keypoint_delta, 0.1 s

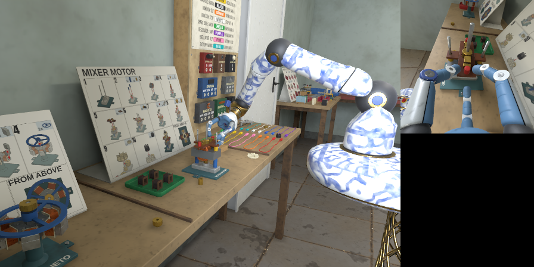R 64 291 1091, -52 44 -74, -67 33 66, 42, tips 0 -23 147, 18 11 147, -37 21 147. Base. Camera 412, 1 25 97, 100 -3 0

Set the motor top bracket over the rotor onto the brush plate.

R502498503503499496497502502t500500500i501500500m500500500 B500500500
